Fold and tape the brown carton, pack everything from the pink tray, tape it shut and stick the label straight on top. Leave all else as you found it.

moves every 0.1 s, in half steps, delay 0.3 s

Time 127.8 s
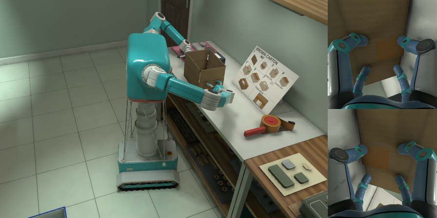C538 R588764649470533590559432544072t500460623i541500623m500545623r460500623e567714547 L563763722532532411427568498070t500540623i541500623m500456623r461500623e492708800

Rm500496501 Lm500501502
Rm500495500 Lm500502502
Ri498500500m500494500 Lm500503502
R495500504m500494500 L500500492m500504502
R500494492m500494500 L493498504m500505501
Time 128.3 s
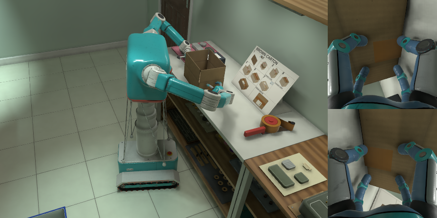C538 R588765649470533590559433544071t500460623i541500623m500544623r460500623e568715547 L563764722532532411426568497072t500540623i540500623m500455623r461500623e492709800

R506486479498500501500i498500500 L485492521m500506501
R509472468i499500500m500499500 L483478534m500504499
R510460465m500501500 L482464537m500502499
R510450470 L485452532
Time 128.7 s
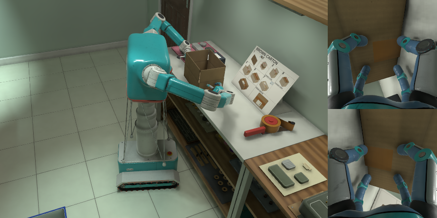C538 R588764647469533589559433545065t500460623i540500623m500538623r460500623e567714546 L562764724531532411426567498068t500540623i540500623m500459625r461500623e490707800

R507448475 L489450526m500499499
R505456482m500501500 L493458519
R502470487 L495470512
L497482505
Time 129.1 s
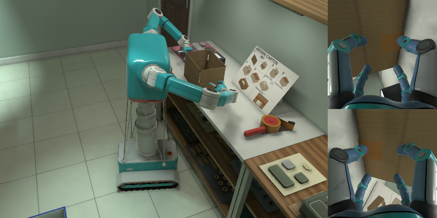C538 R591754640469533589559433545066t500460623i539500623m500539623r460500623e565707542 L559754731531533411426567499066t500540623i540500623m500461624r461500623e485697800

R499494498
hold
hold
R499482498502492485500t500492500i509500500m500509500r491500500
